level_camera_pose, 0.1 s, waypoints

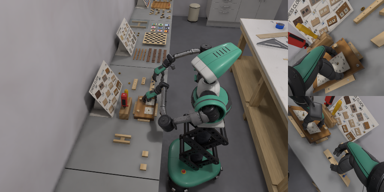R 134 1161 1466, 0 100 1, -96 0 -30, 36, tips 15 21 124, 24 72 125, 7 72 125, -10 40 66, -22 39 59. L 57 1235 1268, 0 100 -2, 99 0 -14, 69, tips 15 -4 124, 23 -88 125, 7 -88 125, -10 -42 56, -22 -41 51. Base. Camera 2155, 0 68 73, 100 -1 0
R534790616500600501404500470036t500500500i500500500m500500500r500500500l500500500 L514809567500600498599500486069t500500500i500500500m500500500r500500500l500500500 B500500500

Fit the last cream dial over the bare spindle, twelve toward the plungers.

R534790616499600501405500470035r500500499 L514809567500600498599500486070t500501500i500499500m500499500r500501501l501501501
